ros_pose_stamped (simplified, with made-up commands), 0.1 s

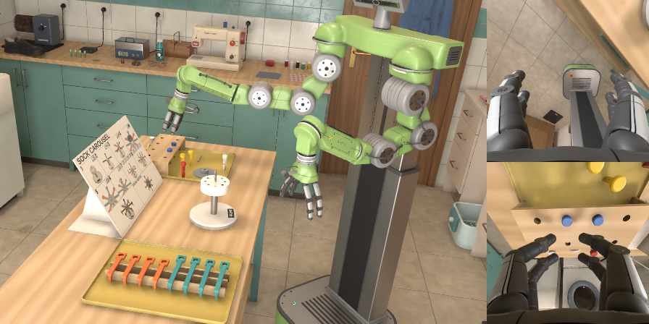R 557 -592 1005, 22 -16 -96, 63 78 1, 34, tips 18 -25 146, 18 24 146, -18 24 146, -18 -24 147. L 444 173 1015, 0 0 -100, 0 -100 0, 126, tips 18 74 147, 18 -74 147, -18 -74 147, -18 74 147. Base. Camera 1369 1246 1809, -49 -76 -43, -85 52 7
right_pose: {position: {x: 0.5566, y: -0.5921, z: 1.0055}, orientation: {x: 0.333, y: 0.933, z: -0.040, w: 0.133}}
right_gripper: {position: 0.0337}
right_thumb: {thumb_x: 0.0183, thumb_y: -0.0252, thumb_z: 0.1464}
right_index: {index_x: 0.0184, index_y: 0.0245, index_z: 0.1462}
right_middle: {middle_x: -0.0184, middle_y: 0.0245, middle_z: 0.1462}
right_ring: {ring_x: -0.0184, ring_y: -0.0244, ring_z: 0.1467}
left_pose: {position: {x: 0.4435, y: 0.1732, z: 1.0146}, orientation: {x: -1.000, y: 0.000, z: 0.000, w: 0.001}}
left_gripper: {position: 0.1261}
left_thumb: {thumb_x: 0.0184, thumb_y: 0.0740, thumb_z: 0.1466}
left_index: {index_x: 0.0184, index_y: -0.0741, index_z: 0.1465}
left_middle: {middle_x: -0.0184, middle_y: -0.0741, middle_z: 0.1465}
left_ring: {ring_x: -0.0184, ring_y: 0.0741, ring_z: 0.1465}
base: {forward: 0.0000, left: 0.0000, turn_left: 0.000}

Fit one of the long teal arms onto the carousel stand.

right_pose: {position: {x: 0.5570, y: -0.5927, z: 1.0072}, orientation: {x: 0.333, y: 0.933, z: -0.040, w: 0.133}}
right_gripper: {position: 0.0339}
right_index: {index_x: 0.0184, index_y: 0.0247, index_z: 0.1462}
right_middle: {middle_x: -0.0184, middle_y: 0.0248, middle_z: 0.1463}
right_ring: {ring_x: -0.0184, ring_y: -0.0247, ring_z: 0.1468}
left_pose: {position: {x: 0.4430, y: 0.1732, z: 1.0161}, orientation: {x: -1.000, y: 0.000, z: 0.000, w: 0.000}}
